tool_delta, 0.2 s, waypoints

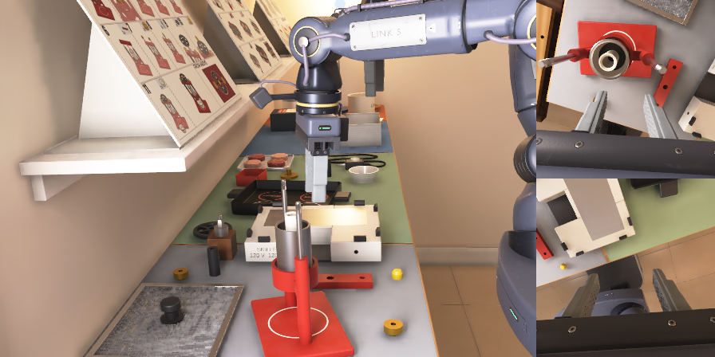R 214 182 1245, 0 100 0, 40 0 92, 64. L 54 275 862, -7 100 -1, -11 0 99, 44. Base. Camera 500, -2 28 96, 100 7 0

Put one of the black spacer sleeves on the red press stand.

R500500500 L496526511499516507500 B500500500
